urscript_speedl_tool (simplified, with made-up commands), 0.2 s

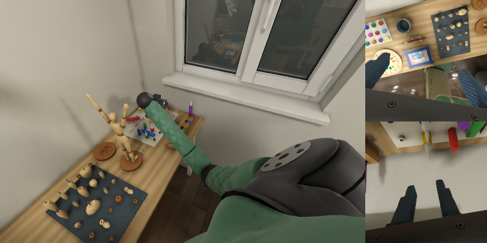R -117 591 787, 34 61 72, -93 8 36, 32. L -545 101 136, 0 100 0, 80 0 60, 110. Base. Head -37 43. Camera 1511, 0 69 72, 100 -1 0

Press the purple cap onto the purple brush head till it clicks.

right: speedl(in_tool([0.132, 0.173, 0.011, -0.84, 0.38, -0.57]), a=5)
right: rq_move(180)
left: speedl(in_tool([-0.003, -0.002, -0.001, 0.00, 0.00, 0.00]), a=5)
left: rq_move(0)
set_base([0.000, 0.000, 0.00])
set_head([0.00, 0.00])
